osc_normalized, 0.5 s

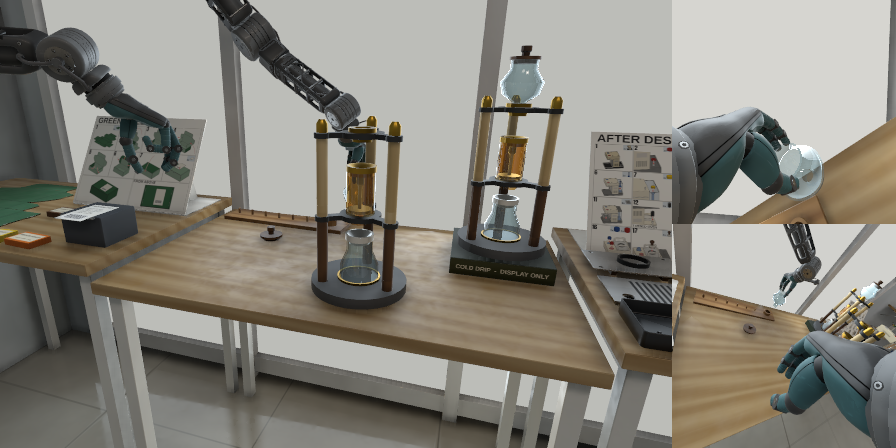R 323 -71 997, 0 0 -100, 42 91 0, 33, tips 15 23 124, 23 71 126, 6 71 126, -10 40 66. L 452 511 890, 0 2 -100, 24 -97 -2, 48, tips 14 -15 124, 25 -77 125, 6 -78 125, -10 -40 59. Base. Camera 1059 -551 1146, -51 80 -32, 84 54 1

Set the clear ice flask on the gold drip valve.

[0.000, 0.000, 0.000, 0.000, 0.000, 0.000, 0.30, 0.000, 0.000, 0.000, 0.000, 0.000, 0.000, 0.000, 0.000, 0.000, 0.000, 0.000, 0.000, 0.390, -0.346, 0.558, 0.005, -0.004, -0.304, 0.31, 0.006, -0.006, 0.000, 0.002, -0.006, 0.000, 0.000, -0.007, 0.004, 0.000, -0.006, -0.007, 0.000, 0.000, 0.000]
